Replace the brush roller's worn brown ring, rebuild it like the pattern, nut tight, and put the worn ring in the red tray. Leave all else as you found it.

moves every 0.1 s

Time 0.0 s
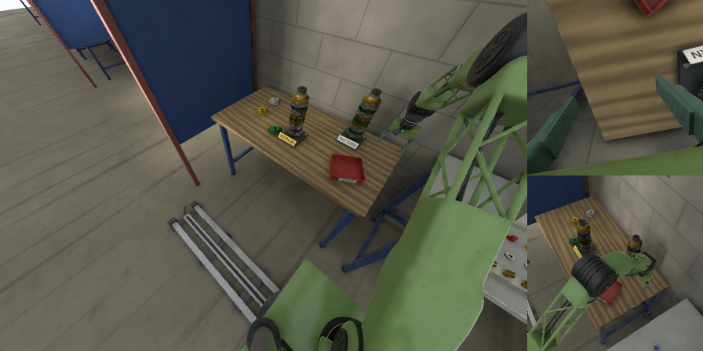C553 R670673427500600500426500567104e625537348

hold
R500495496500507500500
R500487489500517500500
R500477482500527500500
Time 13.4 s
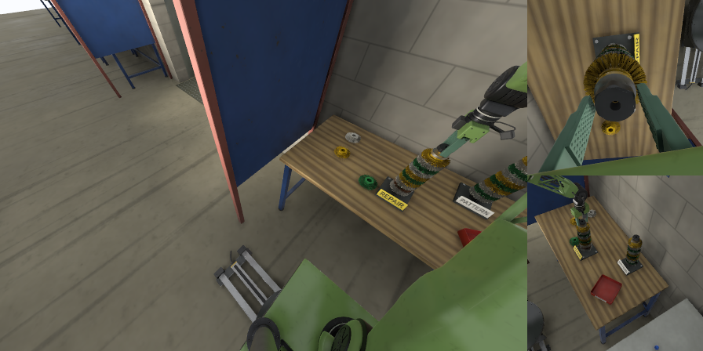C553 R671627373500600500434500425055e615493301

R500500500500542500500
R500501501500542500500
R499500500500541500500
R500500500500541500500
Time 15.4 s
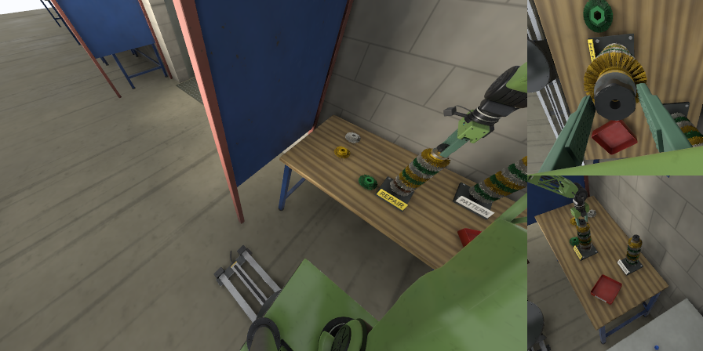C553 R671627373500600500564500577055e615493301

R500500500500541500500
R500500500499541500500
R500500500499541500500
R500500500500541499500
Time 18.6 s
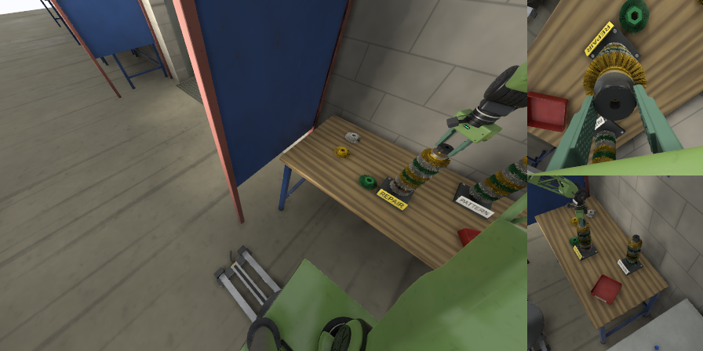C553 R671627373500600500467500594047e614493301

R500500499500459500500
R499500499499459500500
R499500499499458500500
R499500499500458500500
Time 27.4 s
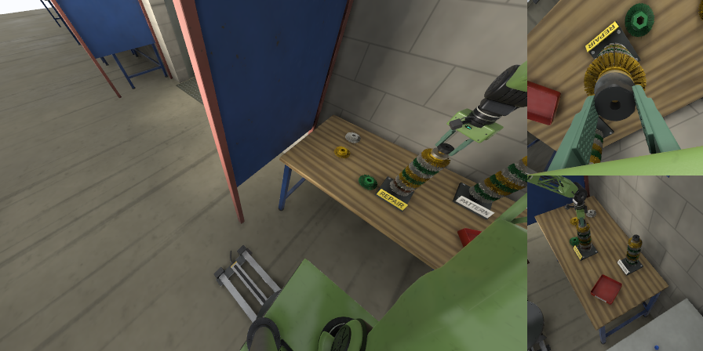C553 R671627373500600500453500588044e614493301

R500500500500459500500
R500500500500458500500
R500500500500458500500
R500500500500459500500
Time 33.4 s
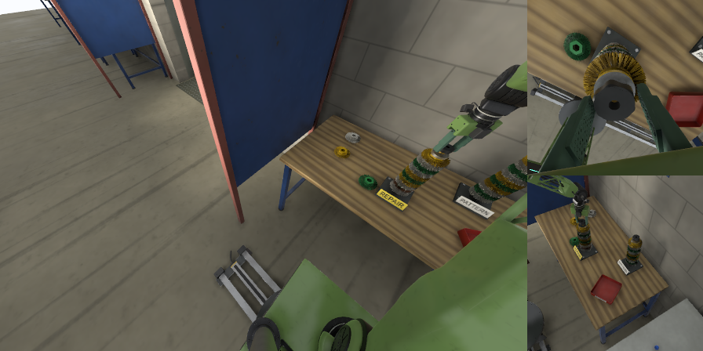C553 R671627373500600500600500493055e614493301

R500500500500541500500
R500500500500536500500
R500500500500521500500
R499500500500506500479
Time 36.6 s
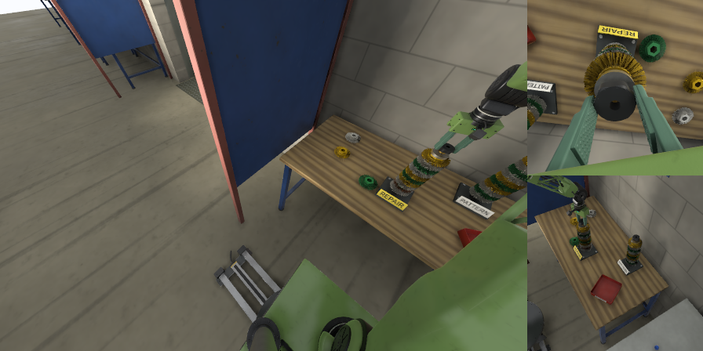C553 R671627373500600500404500529046e614493301

R500500499500458500500
R500500499500459500500
R500500499499459500500
R500500499500459500500
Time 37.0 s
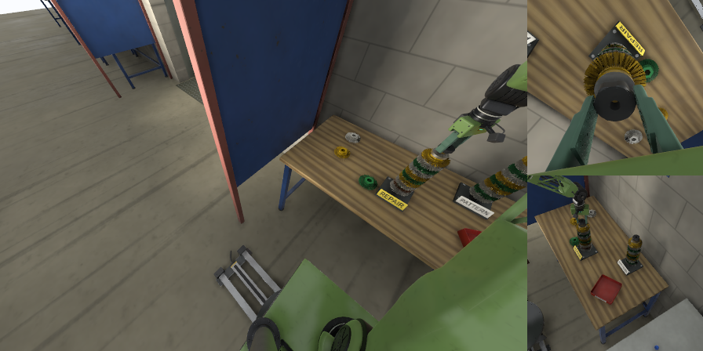C553 R671626373500600500405500468046e614493301

R500500499500458500500
R500500499500458500500
R500500499500459500500
R500500499500459500500
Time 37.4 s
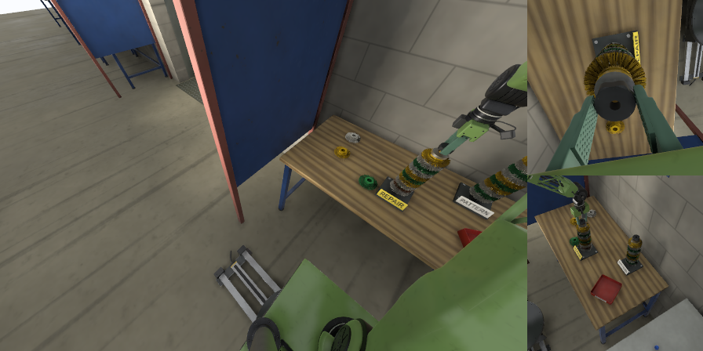C553 R671626373500600500442500419046e614493301

R501500499500458500500
R501500499500458500500
R501500500500459500500
R500500500500459500500
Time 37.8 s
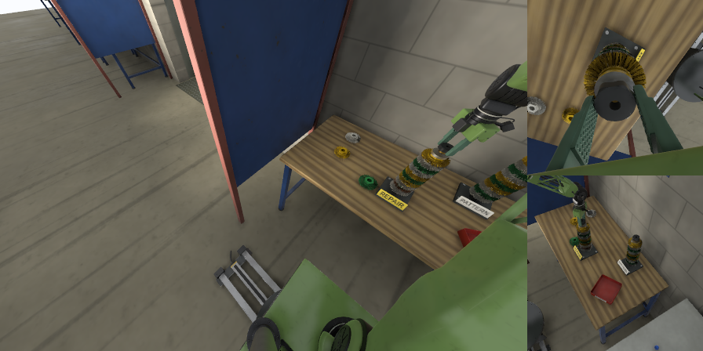C553 R671626373500600500500500400046e614493301

R501500500500458500500
R501500500500458500500
R501500500500459500500
R501500500500467500500
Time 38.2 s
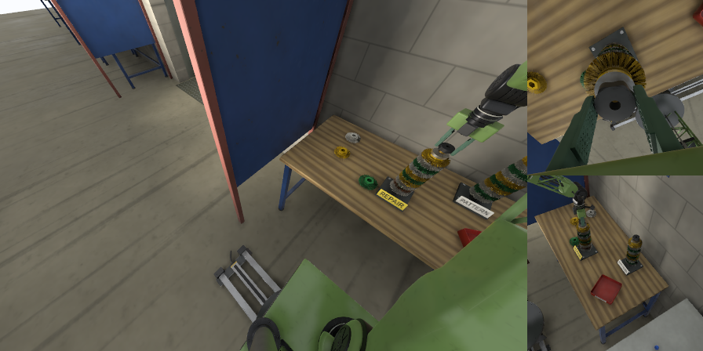C553 R671626373500600500558500418046e614493301

R501500500500483500500
R501500500500495500500
hold
hold
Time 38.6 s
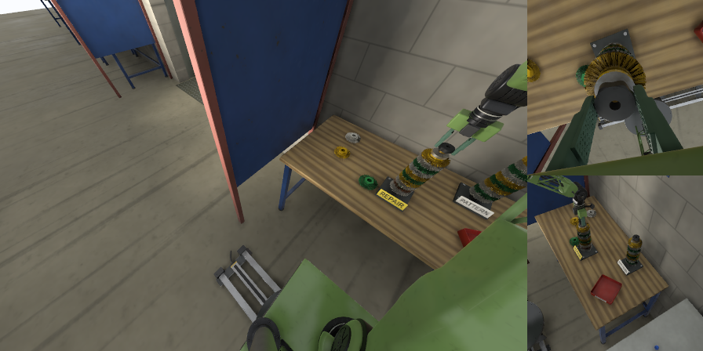C553 R671626373500600500565500424046e614493301

R500500500500517500510
R500500500500534500509
R501500500500540500500
R500500500500540500500
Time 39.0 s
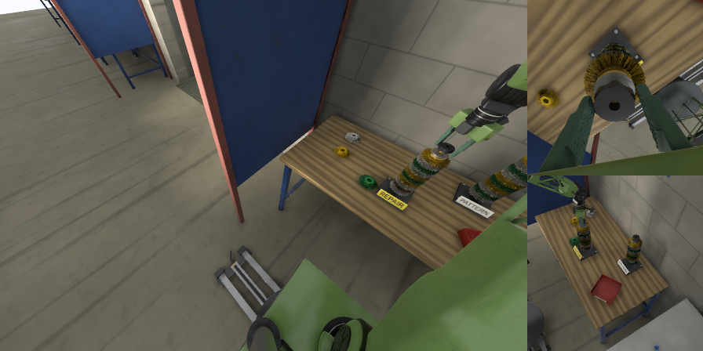C553 R671626373500600500523500403056e614493301

R500500500500540500500
R500500500500540500500
R500500500500540500500
R500500500500540500500
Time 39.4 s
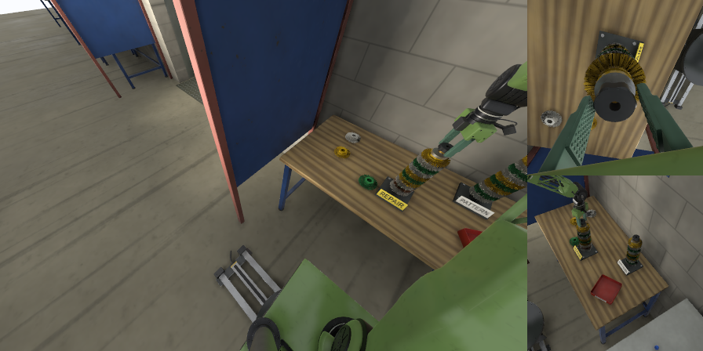C553 R671626373500600500464500407056e614493301

R500500500500540500500
R500500500499540500500
R500500500499540500500
R500500500500540500500
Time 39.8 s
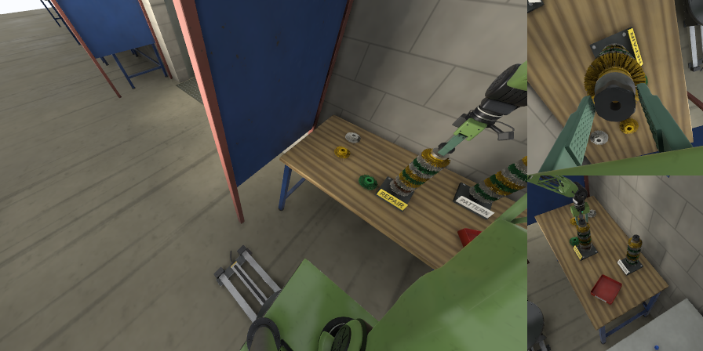C553 R671626373500600500417500444056e614493301

R500500500500540500500
R500500500500540500500
R500500501500539500500
R500500500500539500500
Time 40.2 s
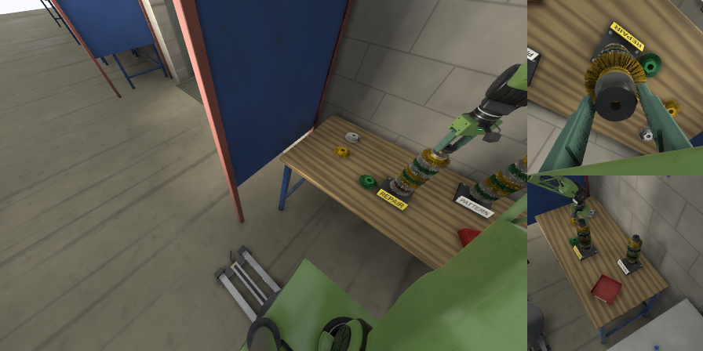C553 R671626373500600500400500500056e614493301

R500500500500540500500
R500500500500540500500
R500500500500540500500
R500500500500540500500
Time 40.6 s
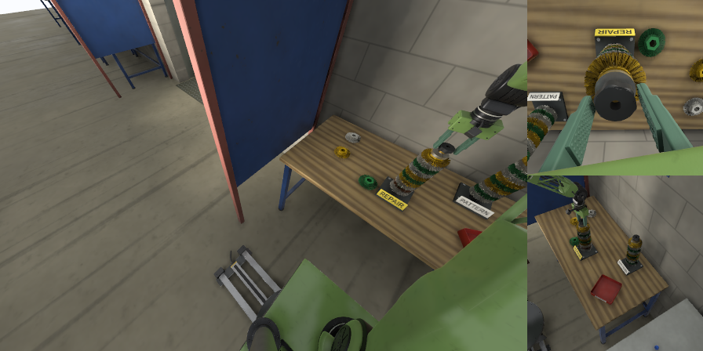C553 R671626373500600500418500557056e614493301

R500500500500540500500
R500500500500540500500
R500500500500540500500
R500500500500540500500
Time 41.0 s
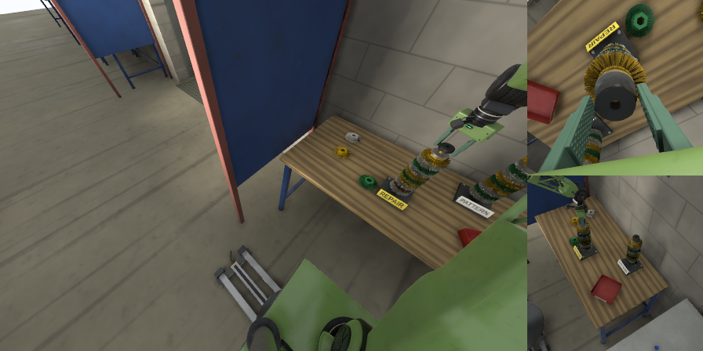C553 R671626373500600500465500594056e614493301

R500500500500540500500
R500500500500540500500
R500500500500539500500
R500500500500539500500
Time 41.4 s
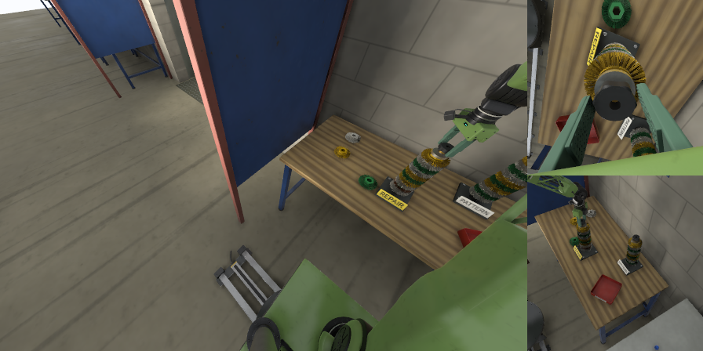C553 R671626373500600500524500597056e614493301

R500500500500540500500
R500500500500540500500
R499500500500540500500
R499500500500540500500
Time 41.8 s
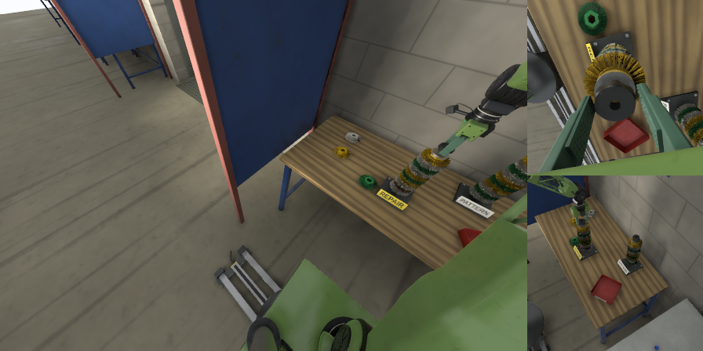C553 R671626373500600500575500566056e614493301

R500500500500529500500
R501500500500513500479
hold
hold
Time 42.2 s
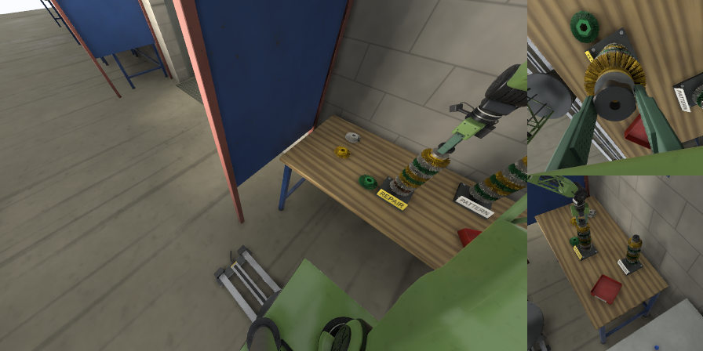C553 R671626373500600500586500551047e614493301

R500500500
hold
R500500500500490500500
R500500500500473500500
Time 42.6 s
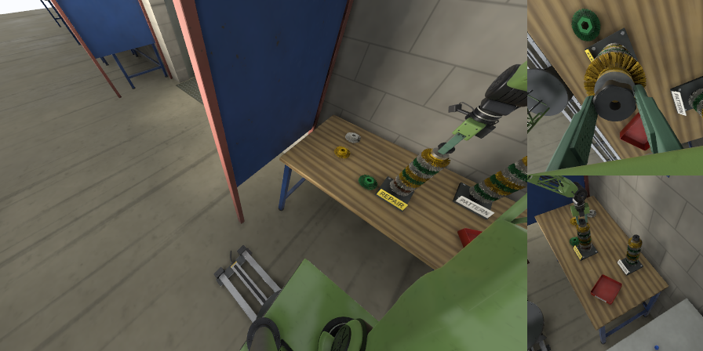C553 R671626373500600500580500560047e614493301

R500499500500463500500
R500499500500460500500
R500500500500460500500
R500500500500460500500
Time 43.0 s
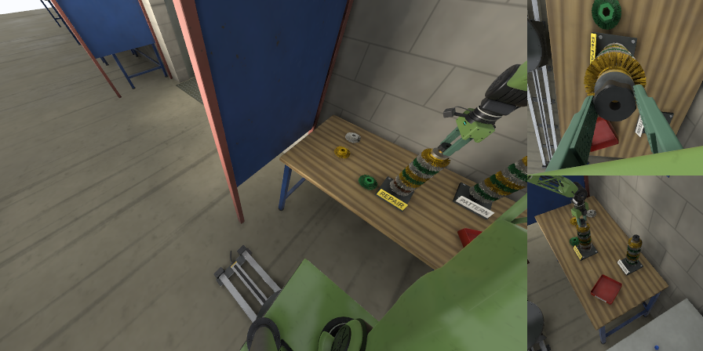C553 R671626373500600500532500595047e614493301

R500500500500460500500
R500500500500460500500
R500500500500460500500
R500500500500460500500
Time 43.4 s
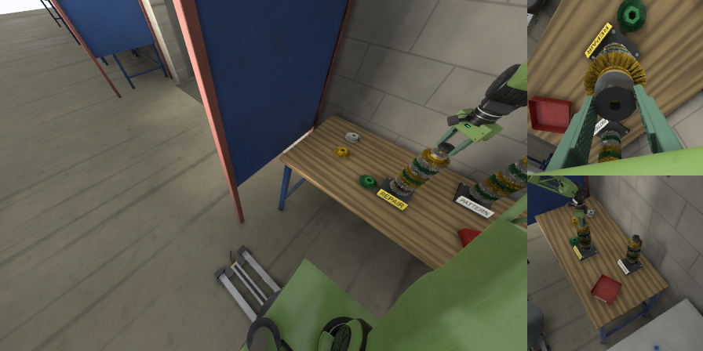C553 R671626373500600500473500596047e614493301

R500500500500460500500
R500500499500460500500
R500500499500460500500
R500500499500460500500
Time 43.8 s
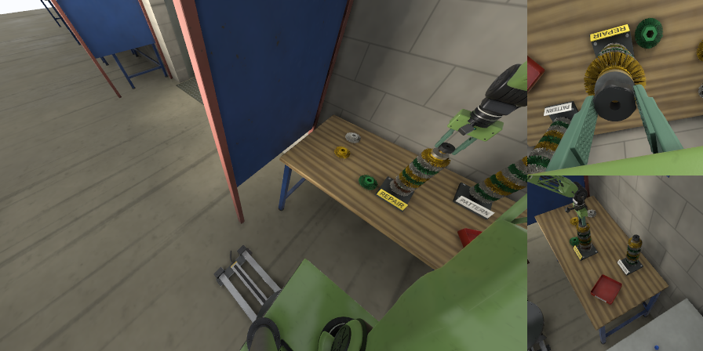C553 R671626373500600500423500564047e614493301

R500500499500460500500
R500500499500460500500
R500500499500460500500
R500500499500460500500
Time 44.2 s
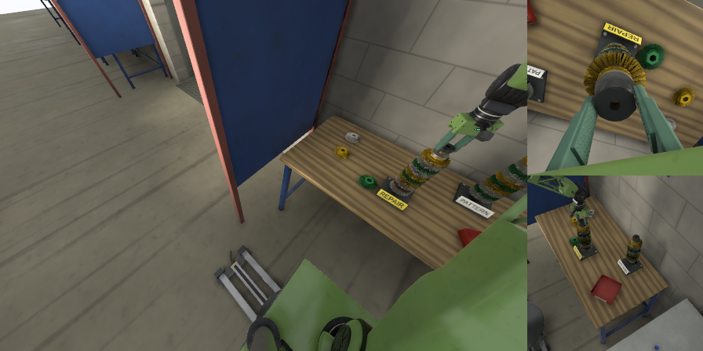C553 R671626373500600500400500509047e614493301

R500500499500460500500
R500500499500460500500
R500500499500460500500
R500500499500460500500
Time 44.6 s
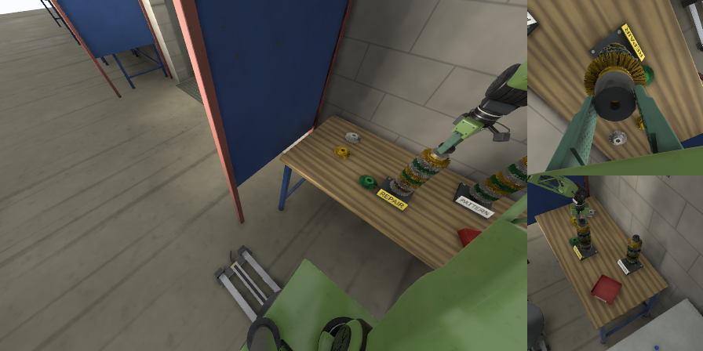C553 R671626373500600500413500451047e614493301

R500500499500460500500
R500500499500460500500
R500500499500460500500
R501500499500460500500
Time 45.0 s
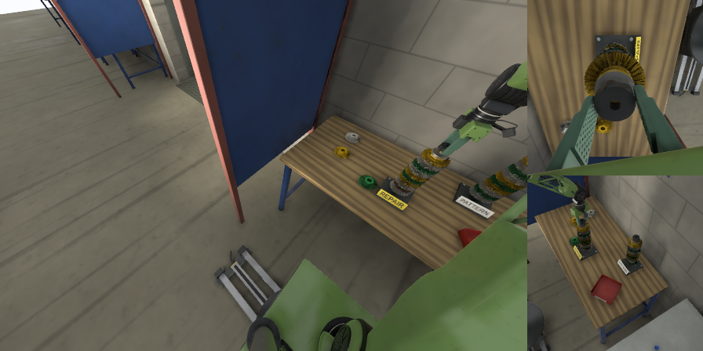C553 R671626373500600500456500410047e614493301

R501500499500460500500
R501500500500460500500
R500500500500460500500
R500500500500460500500
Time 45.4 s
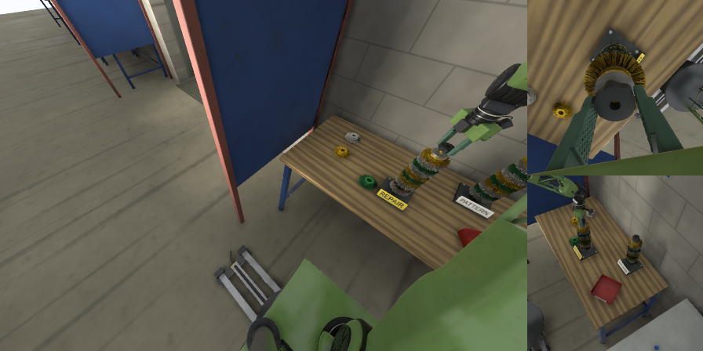C553 R671626373500600500515500401047e614493301

R500500500500460500500
R500500500500461500500
R500499500500466500500
R500498500500480500500
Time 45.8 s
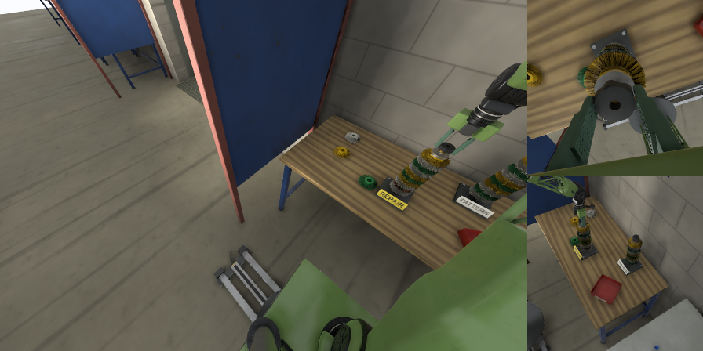C553 R671626373500600500563500422047e614493301

R500497500
hold
hold
hold
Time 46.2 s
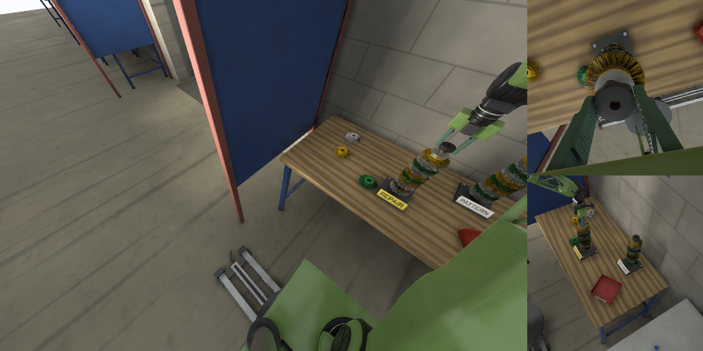C553 R671625373500600500565500424047e614492301

R502487499500502500500
R507475498500506500500
R520477492500518500500
R533489489500531500500
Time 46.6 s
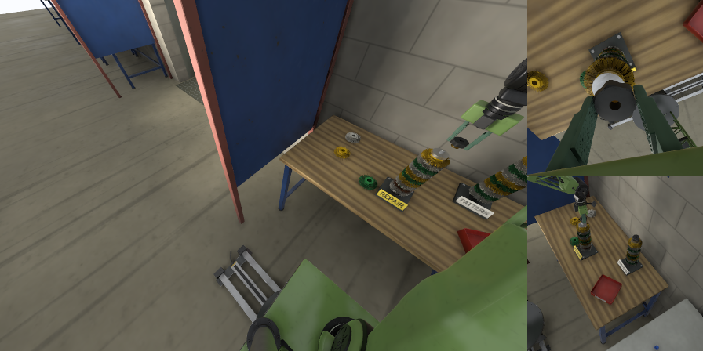C553 R677617371500600500549500413047e614491297

R536502488500537500500
R530511489500538500500
R525521492500539500500
R521528493500539500500
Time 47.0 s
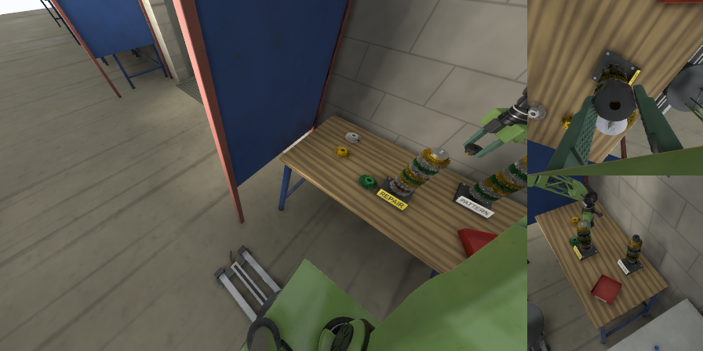C553 R690624366499600500492500400047e623495297

R518532494500538499500
R515535495500538499500
R513537495500538500500
R512539495500538500500
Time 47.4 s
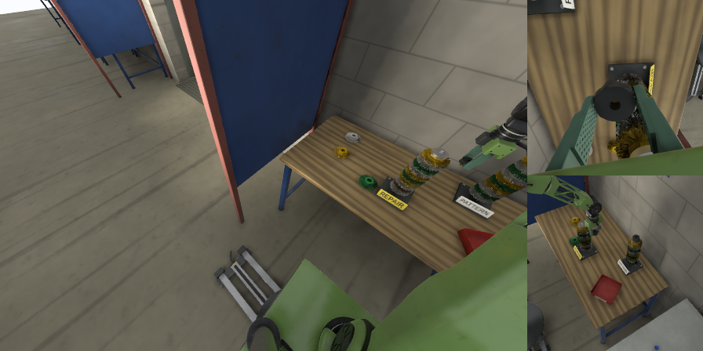C553 R696639364500600500439500421047e631501301

R512540496500539500500
R510541496500539500500
R510541496500538500500
R511541496500538500500
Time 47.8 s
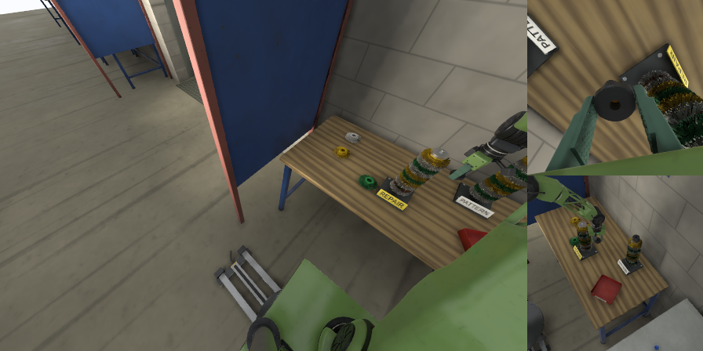C553 R701657362500600500406500467047e641510306

R511541496500539500500
R510542496500539500500
R510541497500538500500
R510541497499538500500
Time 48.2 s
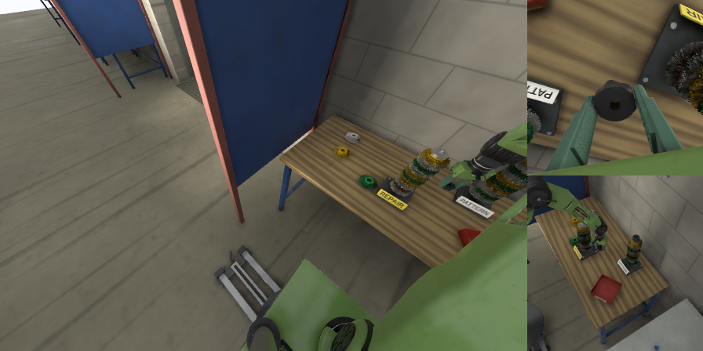C553 R706675361499600500403499525047e650521311

R510541496499538500500
R510542496500537499500
R509542497500532499500
R507541498500525500500
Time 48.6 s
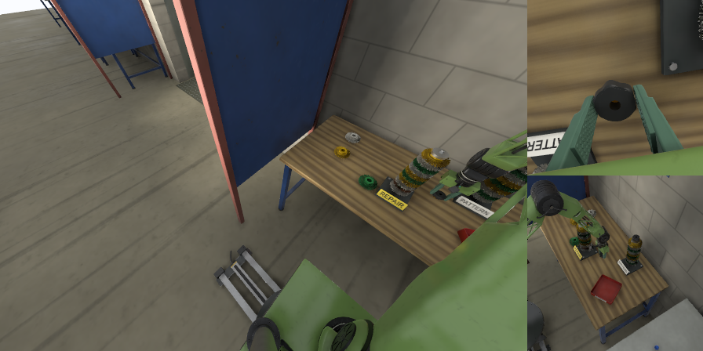C553 R709694359500600499428500569047e659534316

R504535498500515500500
R501526499501507499500
R500514500
R500504500500501500516
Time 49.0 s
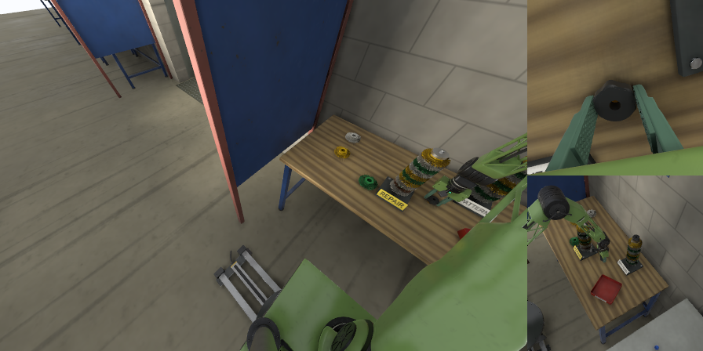C553 R710703359500600500435500576047e664542319

R500500500
hold
hold
hold
hold
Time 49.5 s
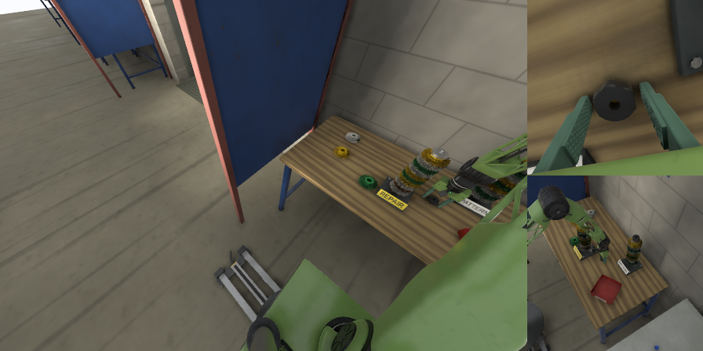C553 R710703359500600500435500576063e664542319

R499487500500499500505
R498472501
R495458501500499500500
R493452503500499500500
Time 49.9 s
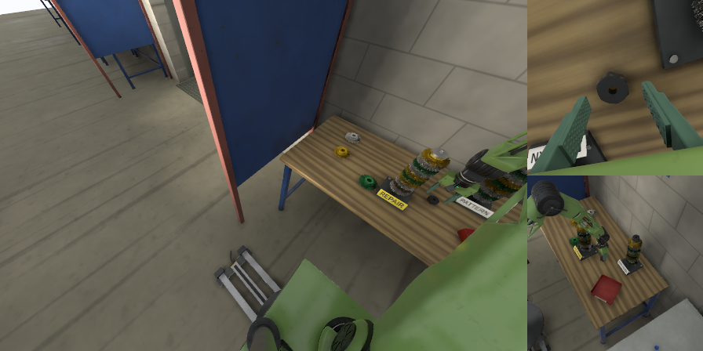C553 R709690359500600500434500575068e659534316

R491449503500498500500
R490448504500498500500
R489449504500498500500
R488449504500497500500
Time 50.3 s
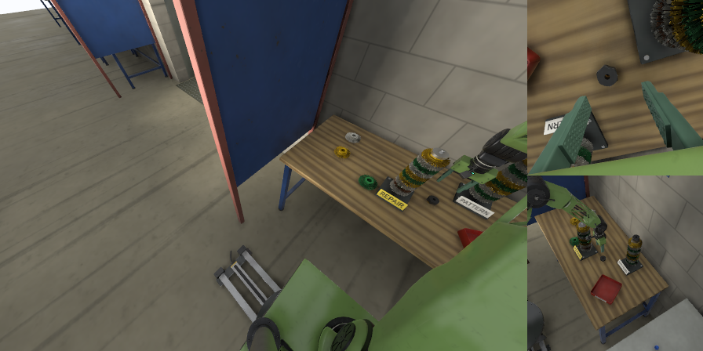C553 R704668361501600500432500573068e649519310

R488450504499497501500
R489450504499498501500
R489449504500498500500
R489448504500497500500
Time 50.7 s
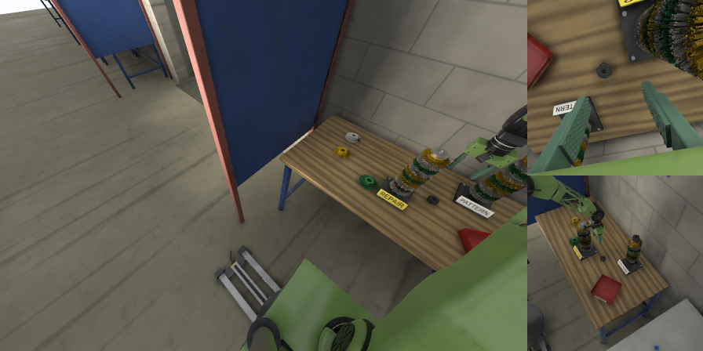C553 R699645363500600500429500571068e638507304

R489449504500497500500
R489450504500498500500
R488449504500498500500
R487451505500497501500
